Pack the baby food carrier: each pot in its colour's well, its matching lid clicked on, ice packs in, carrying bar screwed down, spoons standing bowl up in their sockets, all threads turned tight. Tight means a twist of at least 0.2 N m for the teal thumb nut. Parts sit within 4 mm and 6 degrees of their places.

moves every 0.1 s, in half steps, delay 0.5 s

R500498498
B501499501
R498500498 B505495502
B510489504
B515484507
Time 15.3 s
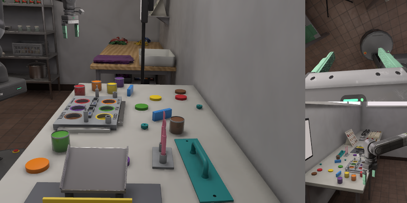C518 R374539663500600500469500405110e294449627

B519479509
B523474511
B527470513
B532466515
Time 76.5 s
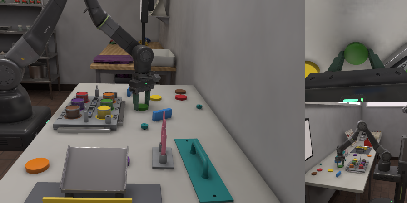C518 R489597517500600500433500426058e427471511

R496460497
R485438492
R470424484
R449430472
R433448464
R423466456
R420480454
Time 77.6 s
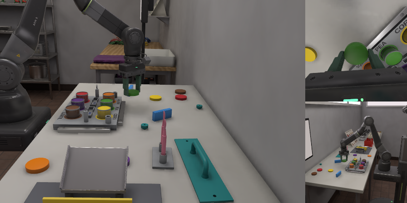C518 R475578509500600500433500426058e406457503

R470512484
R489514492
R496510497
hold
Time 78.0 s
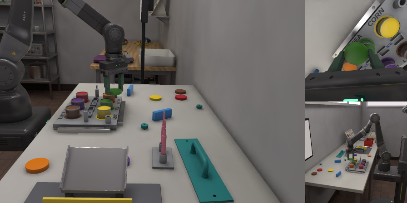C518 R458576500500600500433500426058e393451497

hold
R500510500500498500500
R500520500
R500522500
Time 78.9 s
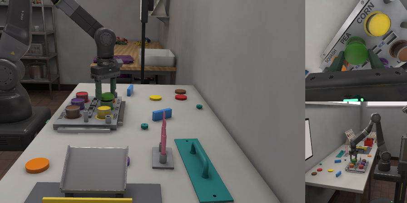C518 R454581497500600500433500425058e395452497

hold
hold
R500502500500500500511
hold
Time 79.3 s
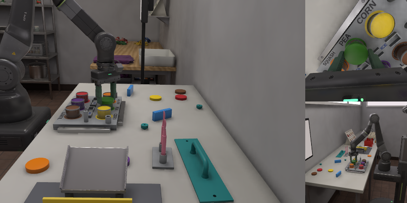C518 R454584497500600500433500425058e397453498

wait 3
R498498500
R498488500
R498472498
R498470498
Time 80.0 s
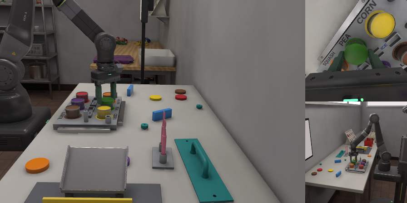C518 R454584497500600500433500425069e398453498

R498484498
R500496498
hold
R500500500500500500465
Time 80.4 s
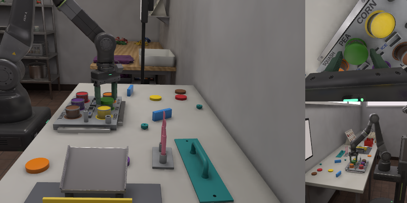C518 R454583497500600500433500425069e395452497

hold
hold
hold
hold
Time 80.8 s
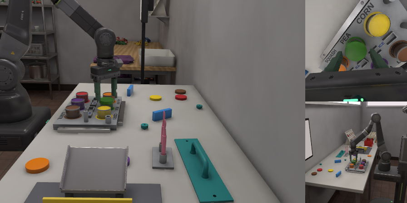C518 R454580497500600500433500425069e394451497

hold
R498506500
R498516500
R498522500
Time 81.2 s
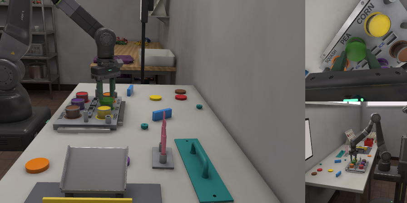C518 R454580497500600500433500425034e394451497

R498524500
R498528500
hold
R498530500
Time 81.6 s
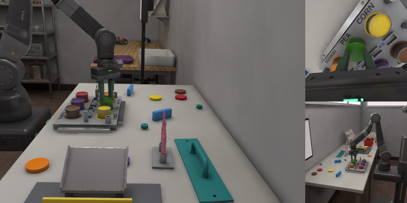C518 R454581497500600500433500425034e395452497

hold
hold
R498512500
R499494494500500502540
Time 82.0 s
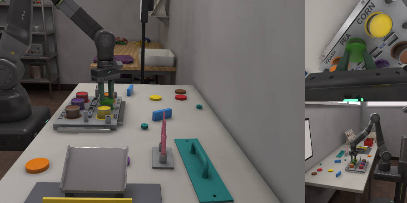C518 R454582497501600500433500425034e396452497

R507478469500500500540
R515470438500500500540
R521478412500500500540
R525492401500500500535
R525500397
R525502395
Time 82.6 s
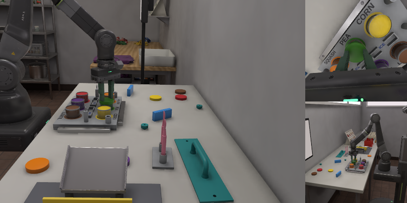C518 R455580494500600500433500425034e394451496

R527500395
R527500395
R526500395
R525500397
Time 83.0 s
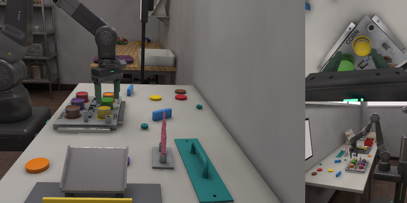C518 R460577474500600501433500425075e398452488

R525500397
R525500397
R525500397
R525502399
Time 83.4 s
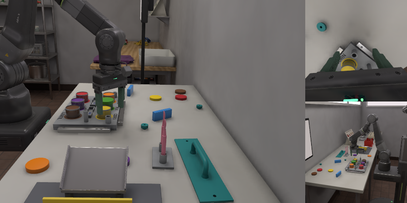C518 R466577450500600501434500425081e405455479

R525512401
R521528410
R515546436
R509556465
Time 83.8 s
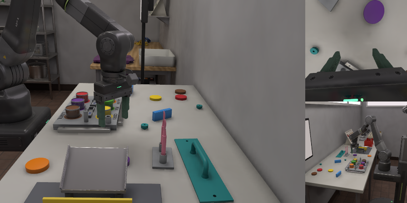C518 R472578427499600501434500425081e413461468

R502546486
R498530498
R498514502
hold
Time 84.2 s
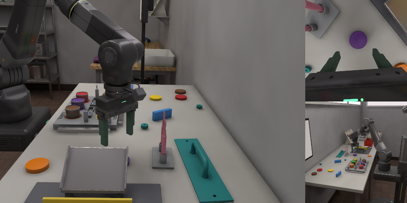C518 R477584408499600501434500425081e421469456

hold
hold
hold
hold
